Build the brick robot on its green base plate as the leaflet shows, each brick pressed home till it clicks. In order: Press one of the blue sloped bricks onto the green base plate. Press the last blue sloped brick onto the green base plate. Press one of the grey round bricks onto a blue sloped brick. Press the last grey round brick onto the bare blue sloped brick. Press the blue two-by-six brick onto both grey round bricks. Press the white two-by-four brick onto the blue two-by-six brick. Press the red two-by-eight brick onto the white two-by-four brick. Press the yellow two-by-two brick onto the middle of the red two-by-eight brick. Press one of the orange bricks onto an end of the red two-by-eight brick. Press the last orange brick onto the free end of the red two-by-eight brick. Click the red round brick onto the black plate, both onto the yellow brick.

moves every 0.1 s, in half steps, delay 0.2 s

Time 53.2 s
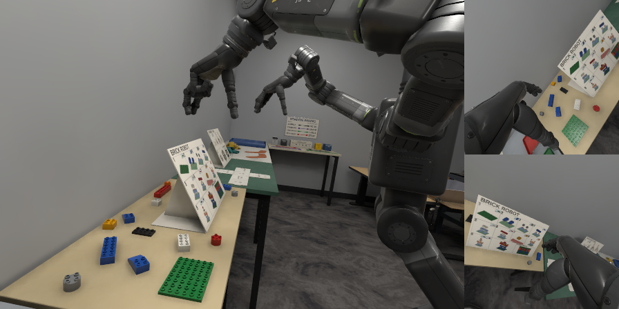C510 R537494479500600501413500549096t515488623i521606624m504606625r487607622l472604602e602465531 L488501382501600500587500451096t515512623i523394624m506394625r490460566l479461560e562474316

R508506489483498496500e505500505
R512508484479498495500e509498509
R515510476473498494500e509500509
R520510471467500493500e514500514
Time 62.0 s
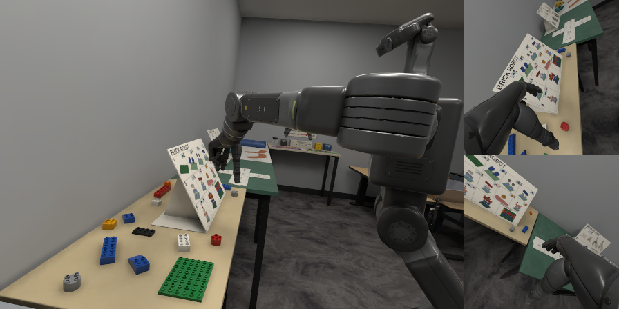C510 R585520542500600500404500528096t515488623i521606624m504606625r487607622l472604602e682491558 L501544415505600507542504410096t515512623i523394624m506394625r490460566l479461560e547497322

L505506507495508505500e495482507
L505504505497506505500e495488507
L505502503496506503500
hold
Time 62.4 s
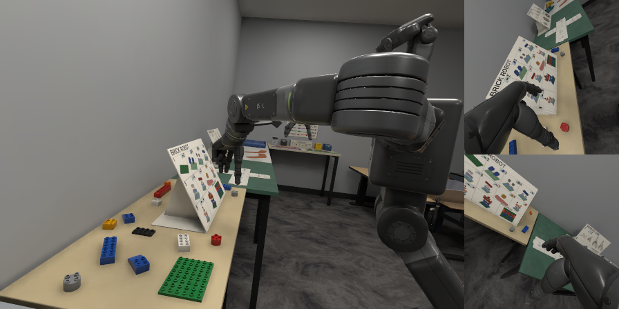C510 R585520542500600500404500528096t515488623i521606624m504606625r487607622l472604602e682491558 L503546417502600502535501406096t515512623i523394624m506394625r490460566l479461560e545493324

hold
L500500500
hold
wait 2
B502500502
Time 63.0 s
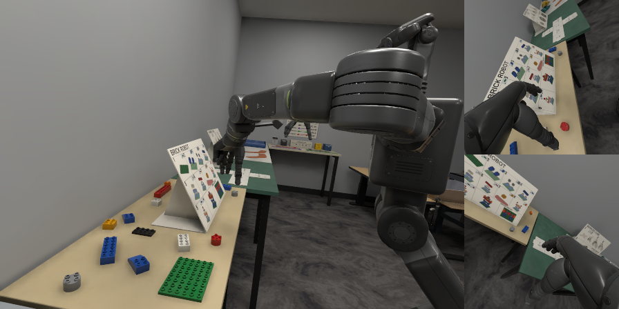C510 R585520542500600500404500528096t515488623i521606624m504606625r487607622l472604602e682491558 L503547417501600500533500406096t515512623i523394624m506394625r490460566l479461560e544492325

B508500508
B518500519
B528500531
B538500541
R490502503500500498500 L492502505 B547501549
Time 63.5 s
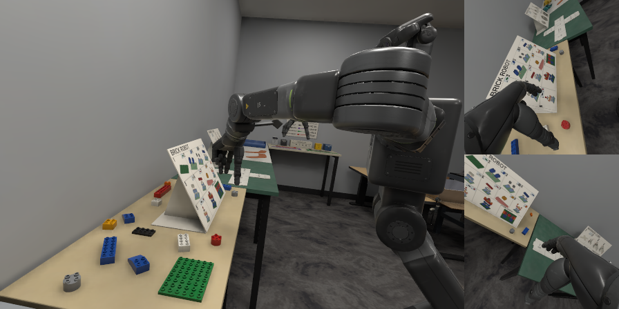C510 R577520542499600500403499524096t515488623i521606624m504606625r487607622l472604602e669491564 L501546414500600500537500407096t515512623i523394624m506394625r490460566l479461560e544492324

B554502557
R498498498 B559502563
B563502567
R500498498 B564503569
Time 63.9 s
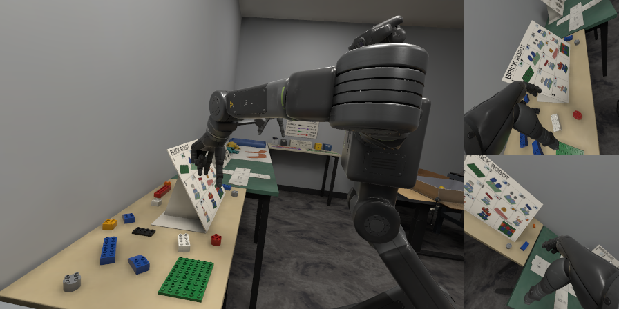C510 R546520542500600500401500511096t515488623i521606624m504606625r487607622l472604602e638490574 L487546406500600500548500412096t515512623i523394624m506394625r490460566l479461560e542492322

B564503568
B561502565
B558502562
B551502555
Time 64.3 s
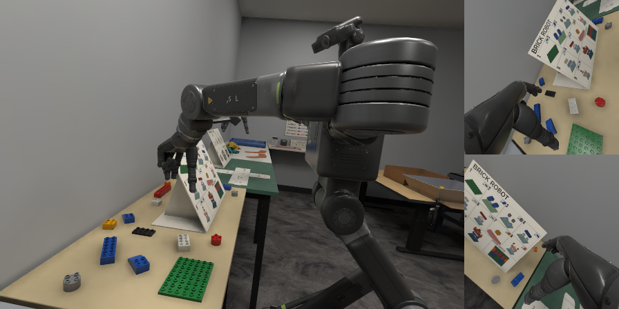C510 R500520534500600500400500490096t515488623i521606624m504606625r487607622l472604602e584491584 L470546388500600500565500424096t515512623i523394624m506394625r490460566l479461560e542492317

L505498497499500502500 B544501547
B535501538
B526500528
B515500516
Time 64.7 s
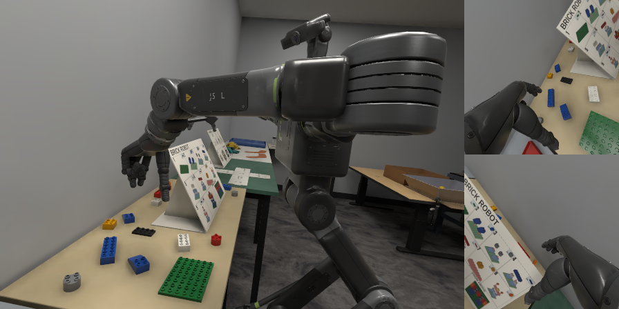C510 R463521520501600500403501474096t515488623i521606624m504606625r487607622l472604602e539491583 L458547371501600500577500436096t515512623i523394624m506394625r490460566l479461560e542492313

hold
hold
hold
hold
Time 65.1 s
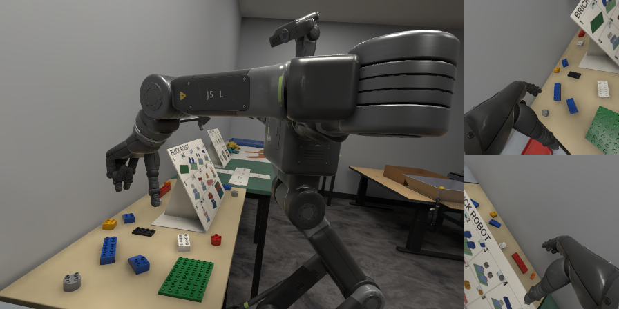C510 R452520513500600500405500468096t515488623i521606624m504606625r487607622l472604602e524491581 L455547364500600500581500441096t515512623i523394624m506394625r490460566l479461560e542492311

hold
hold
hold
hold
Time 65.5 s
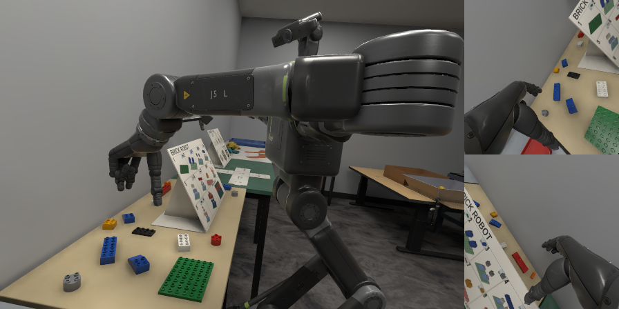C510 R453520513500600500405500468096t515488623i521606624m504606625r487607622l472604602e524491581 L456546364500600500580500441096t515512623i523394624m506394625r490460566l479461560e542492311

hold
E499504
E492524
E483553
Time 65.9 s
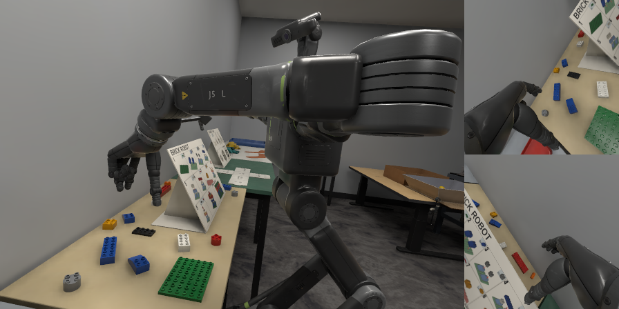C510 R453520513500600500405500468096t515488623i521606624m504606625r487607622l472604602e524491581 L456546364500600500580500441096t515512623i523394624m506394625r490460566l479461560e542492311

E474577
E472584
E478566
hold
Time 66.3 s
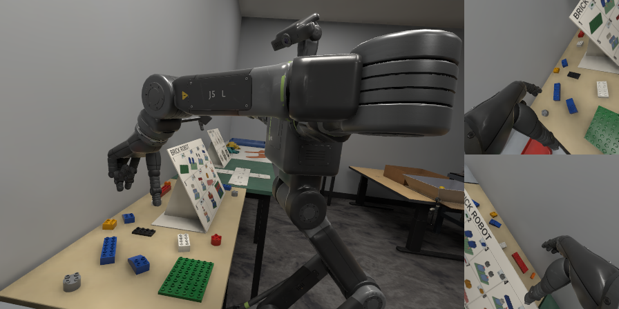C510 R453520513500600500405500468096t515488623i521606624m504606625r487607622l472604602e524491581 L456546364500600500580500441096t515512623i523394624m506394625r490460566l479461560e542492311

hold
hold
hold
hold
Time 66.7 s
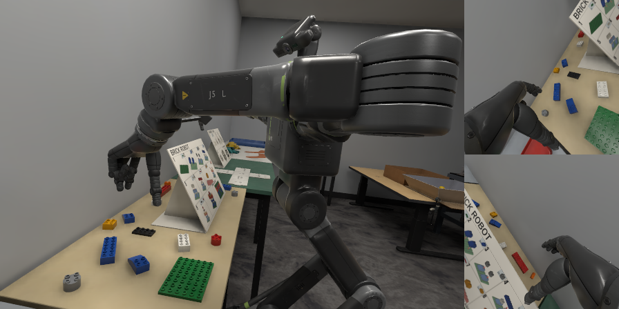C510 R453520513500600500405500468096t515488623i521606624m504606625r487607622l472604602e524491581 L456546364500600500580500441096t515512623i523394624m506394625r490460566l479461560e542492311

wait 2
L499504504500486500500t500495501i500509501m500506500
L497508508500468500500t500489501i500514501m500511500
L496520513500450500500t500489501i501513500m500512500
L493530521498438499500t500488500i501511500m500512500
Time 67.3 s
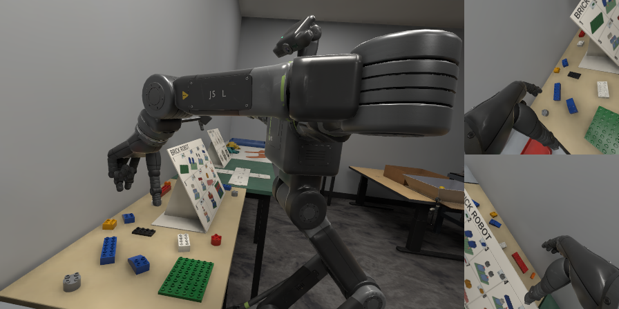C510 R453520513500600500405500468096t515488623i521606624m504606625r487607622l472604602e524491581 L456547365500600500584500446095t515509624i523401625m506398625r490460566l479461560e542492311

Re500498500 L492540529498428499500t500488500i500512500m500512500e454516510
Re500498500 L489546534500422500500t500488500i500506500m500512500e434528516
L486556535501418503500t500495500i500505500m500505500e413528528
L485566537501414503500t500496500i500503500m500505500
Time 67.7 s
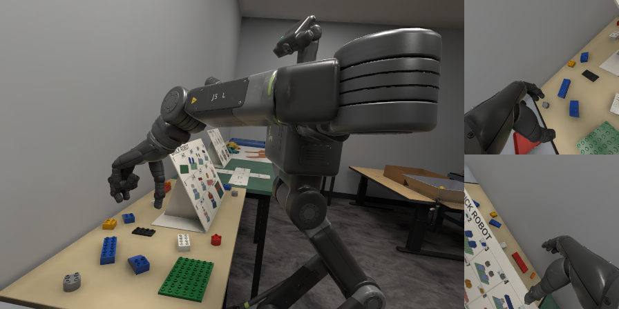C510 R453520513500600500405500469096t515488623i521606624m504606625r487607622l472604602e524490581 L455553368501600499598499480067t515495624i524415625m506412625r490460566l479461560e537493312

L486582535499416502500t500496500i500503500
L490598528500426500500t500501500i500501500m500501500
L494604519500442500500t500492499i500505499m500504499r500500498l500500499
L497592509500460500500t500498500i500501500m500501500r500500499l500501500e448550542
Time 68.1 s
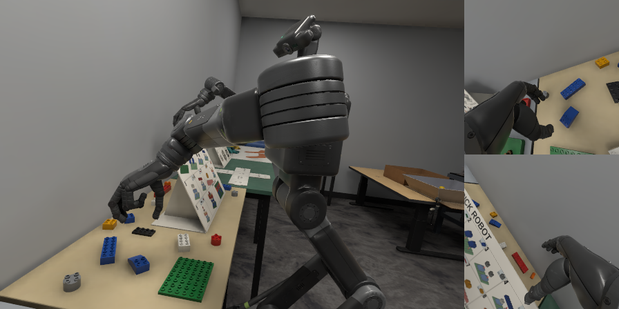C510 R453520513500600500405500468096t515488623i521606624m504606625r487607622l472604602e524490581 L452566376500600500593500537052t515488624i524421625m506420625r490460566l479461560e517499320

L499572504497474501500i500499500l500500501e464536532
L502546501497486501500r500500501l500500501
L503528499500492500500
L501512498
